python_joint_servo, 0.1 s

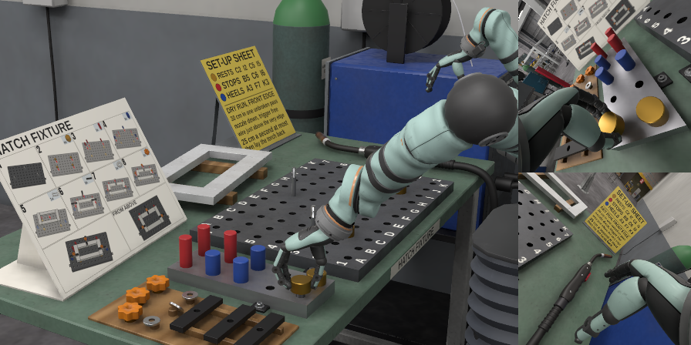R joints 19 59 31 122 112 -137 72, 407 -437 189, 0 0 -100, 100 -8 0, 81, tips 13 -10 103, 18 89 104, 3 90 105. L joints 30 114 -56 131 49 -46 103, 375 442 28, 0 0 -100, -94 -34 0, 29, tips 12 -18 104, 19 -60 105, 3 -60 105. Torso joints 249. Base. Camera -166 1516 623, 48 -82 -32, -86 -50 0
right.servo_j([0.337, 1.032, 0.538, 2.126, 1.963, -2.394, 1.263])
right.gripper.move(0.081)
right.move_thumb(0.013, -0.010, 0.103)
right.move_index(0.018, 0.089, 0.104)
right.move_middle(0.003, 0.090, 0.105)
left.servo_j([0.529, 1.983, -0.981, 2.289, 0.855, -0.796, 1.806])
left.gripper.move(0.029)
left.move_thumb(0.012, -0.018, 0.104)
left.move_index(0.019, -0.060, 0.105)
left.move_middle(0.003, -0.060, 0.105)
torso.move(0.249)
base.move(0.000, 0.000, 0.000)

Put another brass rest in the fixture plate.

left.servo_j([0.543, 2.018, -0.965, 2.302, 0.911, -0.787, 1.773])
left.gripper.move(0.015)
left.move_thumb(0.014, -0.037, 0.100)
left.move_index(0.017, -0.046, 0.102)
left.move_middle(0.003, -0.055, 0.104)
